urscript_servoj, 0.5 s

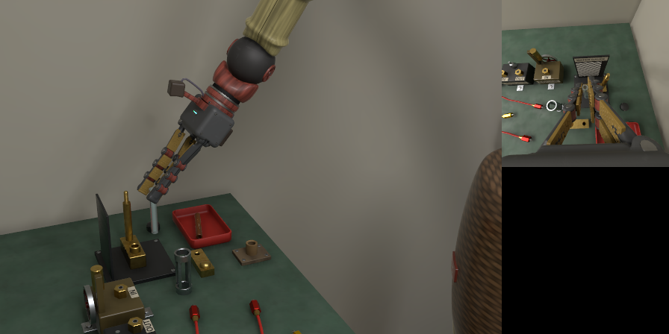R joints 6 28 25 98 99 26 47, 722 47 154, 52 37 -77, 57 -82 -1, 10. Torso joints 307. Camera 369 988 654, 18 -89 -42, -98 -20 1
servoj([0.1055, 0.4950, 0.4435, 1.7083, 1.7233, 0.4469, 0.8196])
rq_move(235)
set_torso([0.307])

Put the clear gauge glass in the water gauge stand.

servoj([0.0755, 0.5796, 0.4139, 1.6235, 1.7030, 0.4278, 0.8732])
rq_move(255)
